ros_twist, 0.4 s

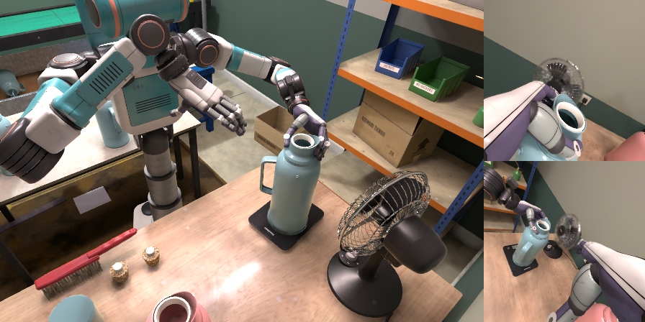R 420 10 444, 0 0 -100, 77 64 0, 93, tips 15 -36 105, 21 130 99, 4 132 103, -12 133 99, -32 124 76. L 504 252 331, 49 -78 -38, -85 -53 0, 66, tips 14 -2 123, 21 -81 123, 4 -86 123, -13 -93 119, -28 -95 102. Camera 957 -267 881, -61 43 -67, 55 84 3

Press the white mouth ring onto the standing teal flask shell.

right_twist: {linear: {x: 0.000, y: 0.000, z: 0.000}, angular: {x: 0.00, y: 0.00, z: 0.00}}
right_gripper: {position: 0.093}
right_thumb: {thumb_x: 0.000, thumb_y: 0.000, thumb_z: 0.000}
right_index: {index_x: 0.000, index_y: 0.000, index_z: 0.000}
right_middle: {middle_x: 0.000, middle_y: 0.000, middle_z: 0.000}
right_ring: {ring_x: 0.000, ring_y: 0.000, ring_z: 0.000}
right_little: {little_x: 0.000, little_y: 0.000, little_z: 0.000}
left_twist: {linear: {x: 0.000, y: 0.000, z: 0.000}, angular: {x: 0.00, y: 0.00, z: 0.00}}
left_gripper: {position: 0.093}
left_thumb: {thumb_x: 0.001, thumb_y: 0.024, thumb_z: -0.003}
left_index: {index_x: 0.000, index_y: -0.041, index_z: -0.008}
left_middle: {middle_x: 0.000, middle_y: -0.033, middle_z: -0.002}
left_ring: {ring_x: 0.001, ring_y: -0.034, ring_z: -0.006}
left_little: {little_x: -0.001, little_y: -0.025, little_z: -0.018}
